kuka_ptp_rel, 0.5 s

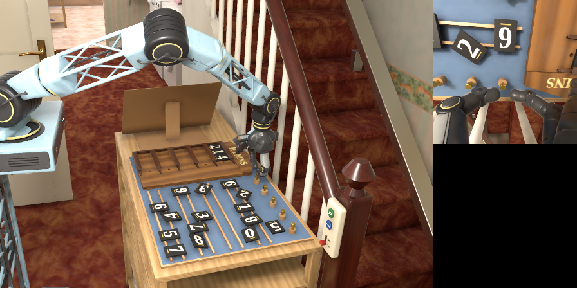R joints 20 62 37 82 -40 50 -68, 838 55 60, 0 5 -100, -12 99 5, 16, tips 0 -21 158, 30 125 156, 0 19 160, -30 124 157. Torso joints 637. Camera 387 -1372 936, 18 87 -46, 98 -19 3

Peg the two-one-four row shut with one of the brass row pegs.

PTP_REL {A1 -0.34, A2 1.00, A3 -0.61, A4 -0.32, A5 -0.34, A6 -0.84, A7 0.07}
GRIP(17.1)
